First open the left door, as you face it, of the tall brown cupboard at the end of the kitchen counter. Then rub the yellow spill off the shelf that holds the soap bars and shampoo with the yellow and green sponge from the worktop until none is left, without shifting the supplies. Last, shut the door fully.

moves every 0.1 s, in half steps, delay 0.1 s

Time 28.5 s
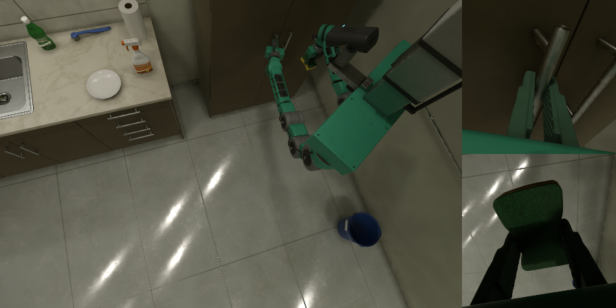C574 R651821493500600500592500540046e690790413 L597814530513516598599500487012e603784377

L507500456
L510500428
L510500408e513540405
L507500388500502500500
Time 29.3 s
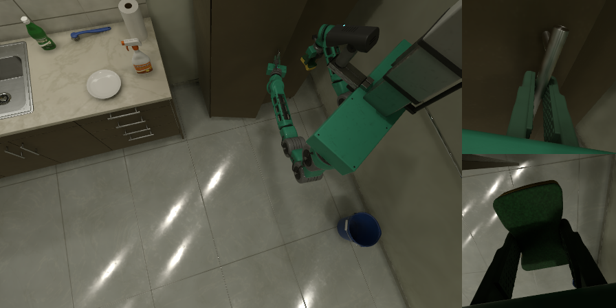C574 R651821493500600499592500540046e690790413 L598814494515516598599500485012e608795340

L474502388500500500500
L467502390500502500500
L461502395
L454502397
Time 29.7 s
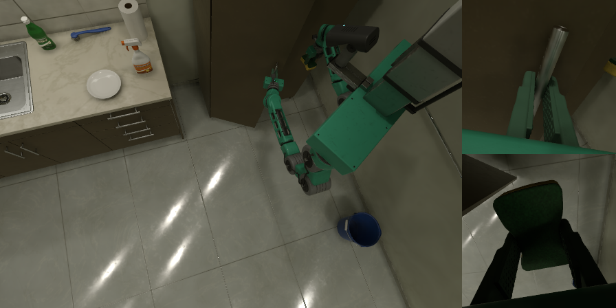C574 R651821493500600499592500540046e690790413 L592814471516516598599500484012e612797320

L447502398500500500500
L440502399
L434502405500500500500
L428502411500500500500
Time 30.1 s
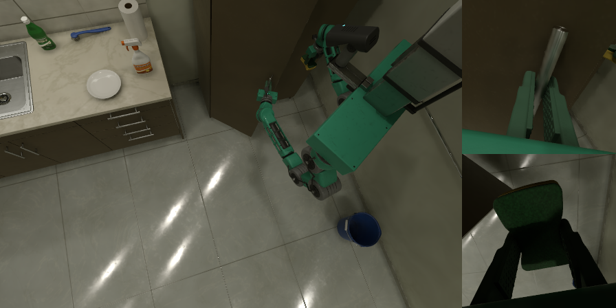C574 R651821493500600499592500540046e690790413 L580814450516516597599500483012e618796308

L423504413
L415504418500500500500
L410504420
L406504427500500500500
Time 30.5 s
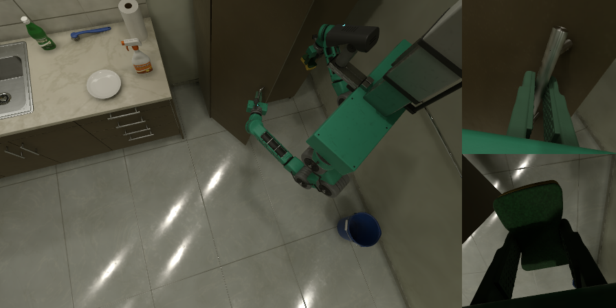C574 R651821493500600500592500540046e690790413 L562814431518515597598500482011e623796308

L403504433
L398504440
L391504444500500500500
L387504451
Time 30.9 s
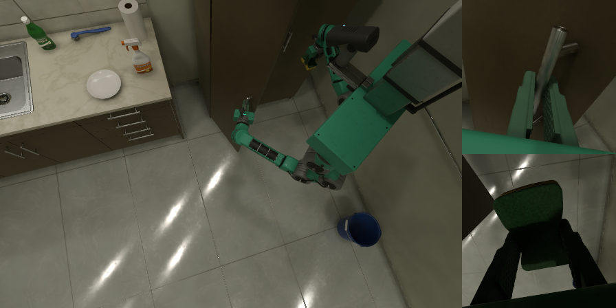C574 R651821493500600500592500540046e690790413 L545814420519515597598500481012e617797315

L384504457
L384504466
L386504473
L390504480499500501500
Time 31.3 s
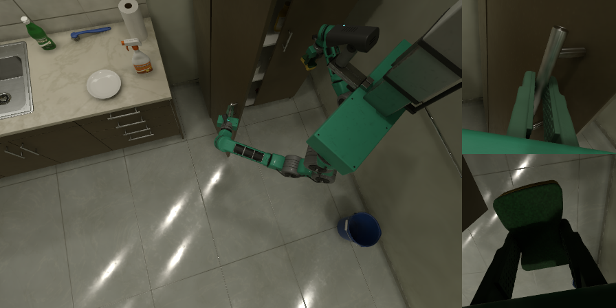C574 R651821493500600500592500540046e690790413 L522814412519515597598500480012e600797322

L400504487
L424504494
L448504498500500500500
L473504501
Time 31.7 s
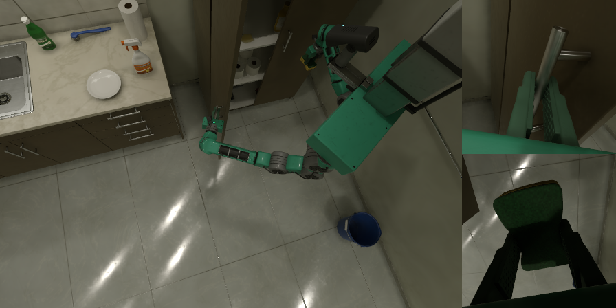C574 R651821493500600500592500540046e690790413 L506814409520516597598500480012e585795325

L489504503
hold
hold
hold
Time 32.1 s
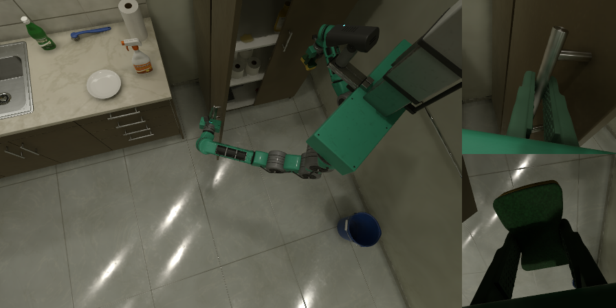C574 R651821493500600500592500540046e690790413 L505814409520516597598500480012e583794325

L501504504
L506504506 B502501502
L510504510500500500500 B503501504
L514504511500502500500 B505501506
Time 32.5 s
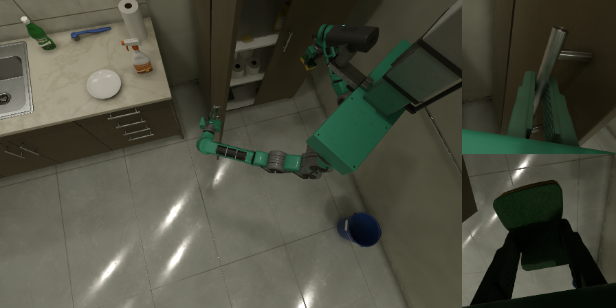C574 R649821493500600500592500540046e689790414 L505814409519516597598500480012e584794325

L518504513500504500500 B507502508
L522504517500504500500 B508503510
L526504519500506500500 B509503512
L532504522500506500500 B511503514
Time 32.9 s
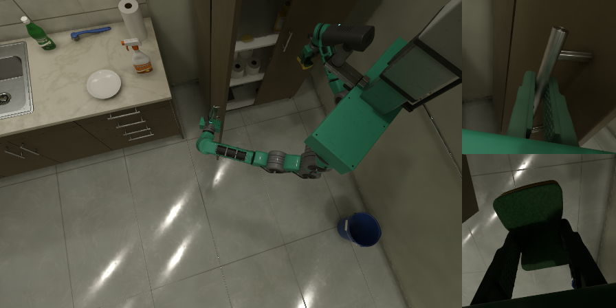C574 R642821494500600500590500543046e684790416 L504814409519516597598500480012e583795325

L537504523500506500500 B513503515
L538504525500508500500 B513504516
L541504528500508500500 B514504517
L543504529500508500500 B515504518
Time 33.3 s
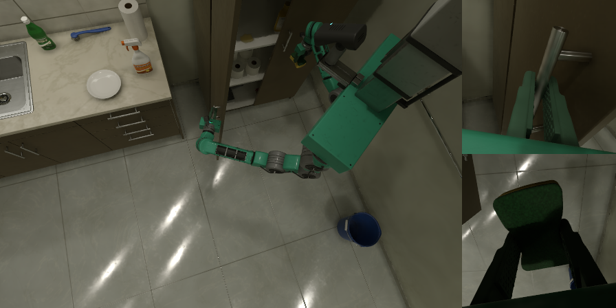C574 R631821496500600500588500547046e676790421 L504814409519516597598500480012e583796325

L546504530500508500500 B515504519
L547504532500508500500 B515505519
L548504531500510500500 B516505520
L547504532502510499500 B516505520
